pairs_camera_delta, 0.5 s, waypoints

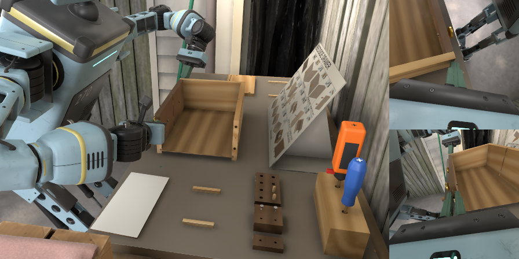R -112 -15 925, 18 -22 96, 98 8 -17, 6. L -45 -182 1248, -37 93 -5, -78 -28 55, 0. Base. Camera 551, 0 -89 -46

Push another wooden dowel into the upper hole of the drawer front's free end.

R: position x=+0 y=-2 z=+3 rotation rx=+0.1 ry=-0.1 rz=-0.1 grip=-6 | L: position x=+0 y=+0 z=+0 rotation rx=-0.1 ry=+0.0 rz=+0.0 | base forward=+0 left=+0 turn_left=+0.0
